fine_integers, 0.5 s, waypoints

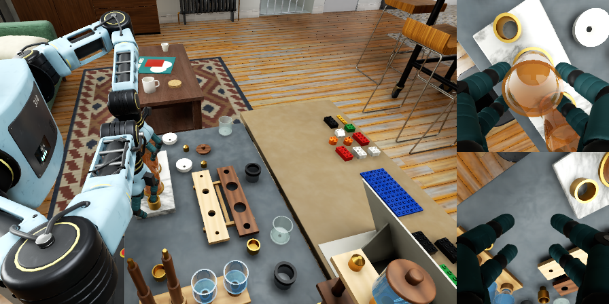R 313 -120 150, 0 0 -100, 50 87 0, 35, tips 19 -26 131, 19 25 131, -19 26 131, -19 -25 131. L 329 129 113, 10 18 -98, 87 -50 0, 43, tips 19 30 130, 19 -29 131, -19 -28 131, -19 29 131. Base. Camera 408 -603 731, 20 72 -67, 97 -25 2
31345,-11960,15047,8066,30329,45,3514,1886,-2586,13136,1857,2548,13081,-1857,2588,13105,-1857,-2541,13089,32858,12854,11331,-26185,-15134,-2716,4274,1865,2954,13036,1857,-2940,13081,-1857,-2842,13060,-1857,2851,13055,0,0,0

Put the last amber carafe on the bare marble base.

31337,-11973,15045,8066,30331,41,3544,1883,-2520,13061,1857,2604,13078,-1857,2605,13071,-1857,-2595,13085,32884,12833,10481,-26160,-15089,-2411,2750,1857,1973,12835,1857,-1286,12676,-1857,-1264,12651,-1857,1276,12648,-1,2,2
